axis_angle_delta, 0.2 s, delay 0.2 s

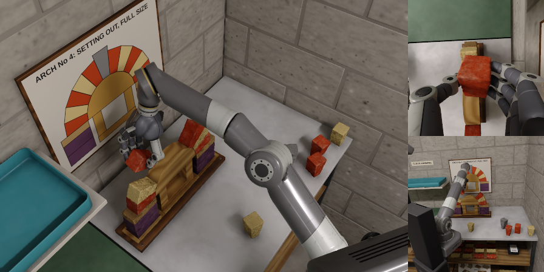R 672 353 334, -16 27 -95, 91 41 -4, 47, tips 0 -36 175, 30 34 178, 0 34 178, -30 34 178. Base. Camera -118 476 1376, 59 -25 -77, -40 -92 -1

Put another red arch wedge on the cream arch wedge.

position: -2.9 1.1 -3.3; rotation: -0.16 0.48 0.86 8.6; gripper: 3.2; thumb: 0.0 2.1 -0.6; index: 0.0 -1.2 -0.2; middle: 0.0 -1.2 -0.2; ring: 0.0 -1.2 -0.2
base: 0.0 0.0 0.0
